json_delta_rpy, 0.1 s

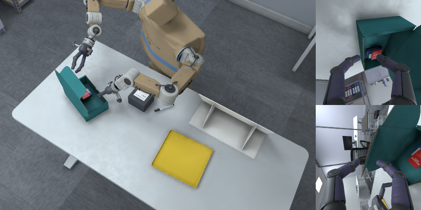R 606 -43 266, 80 47 -36, -31 -19 -93, 39, tips 0 -28 146, 0 27 147. L 523 83 112, 35 -48 -81, 94 15 31, 39, tips 0 28 146, 0 -27 147. Base. Camera 884 1025 1602, -33 -41 -85, -82 57 5

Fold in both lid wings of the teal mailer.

{"right": {"position": {"x": -1.1, "y": -6.5, "z": -0.9}, "rotation": {"roll": -2.5, "pitch": -1.5, "yaw": 2.1}, "grip": 0.32}, "left": {"position": {"x": 4.0, "y": 4.7, "z": 4.0}, "rotation": {"roll": 2.8, "pitch": -3.0, "yaw": -3.7}, "grip": 0.32}}
